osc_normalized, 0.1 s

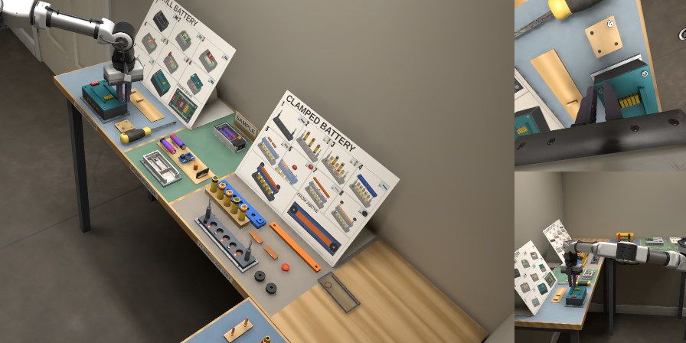R 849 -47 63, 0 0 -100, -98 18 0, 13. Base. Camera 144 -1223 1111, 56 46 -69, 74 -65 17

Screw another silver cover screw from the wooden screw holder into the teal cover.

[0.000, 0.000, 0.000, 0.000, 0.000, 0.000, 1.00, 0.000, 0.000, 0.000]
